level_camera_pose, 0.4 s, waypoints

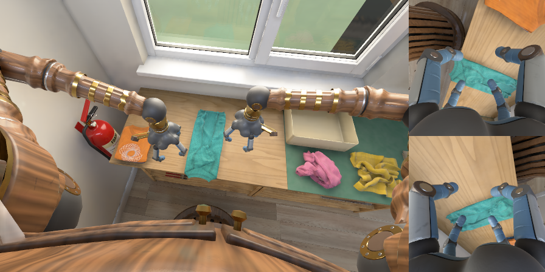R 178 764 402, -1 100 0, -98 -1 -18, 107, tips 0 -69 179, 56 0 179, 0 58 179, -56 0 179. L -159 761 348, 1 100 0, -87 1 49, 109, tips 0 68 179, 55 0 179, 0 -60 179, -55 0 179. Base. Camera 1780, 0 88 47, 100 0 0
R545691350499600500402499482107t500500500i500500500m500500500r500500500 L460690337501600500413501549109t500500500i500500500m500500500r500500500 B500500500

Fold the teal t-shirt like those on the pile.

R542692345498600500403498477068t500521500i480500500m500479500r520500500 L461692335502600500415502553071t500480500i480500500m500519500r519500500
